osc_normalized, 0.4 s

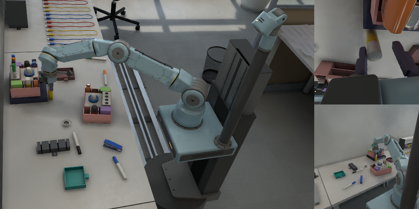R 706 -276 86, 0 0 -100, 26 -97 0, 46. Base. Camera 774 1123 1313, -32 -67 -67, -94 28 16

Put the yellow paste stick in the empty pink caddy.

[-0.005, -0.004, -0.004, 0.000, 0.000, 0.000, 0.83, 0.000, 0.000, 0.000]
